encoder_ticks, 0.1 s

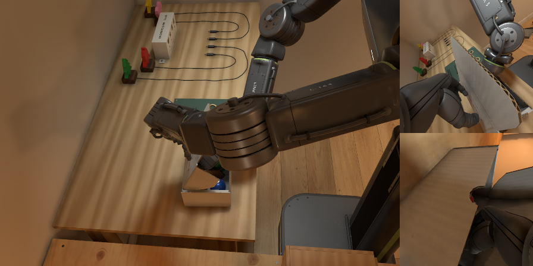R joints 46 4 -109 61 -19 -50 42, 517 30 58, 67 -41 -62, 45 89 -10, 2, tips 13 28 104, 13 49 106, 6 37 60, -8 34 54, -18 33 49. L joints 84 22 -122 71 121 -43 -51, 518 88 187, -12 25 -96, -6 96 26, 25, tips 12 -13 104, 12 -65 105, 5 -37 62, -8 -34 56, -18 -33 50. Torso joints 933. Base. Camera 344 646 983, 15 -61 -78, -99 -12 -10
2571,2092,806,2741,1836,1477,2525,2,13,28,104,13,49,106,6,37,60,-8,34,54,-18,33,49,3000,2294,656,2852,3429,1556,1463,25,12,-13,104,12,-65,105,5,-37,62,-8,-34,56,-18,-33,50,933,0,0,2048

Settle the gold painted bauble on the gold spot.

2570,2104,809,2757,1820,1477,2542,0,13,35,102,14,42,103,6,37,57,-8,34,52,-17,33,48,3000,2294,656,2852,3429,1556,1463,25,12,-13,104,12,-65,105,5,-37,63,-8,-34,56,-18,-33,49,933,0,0,2048
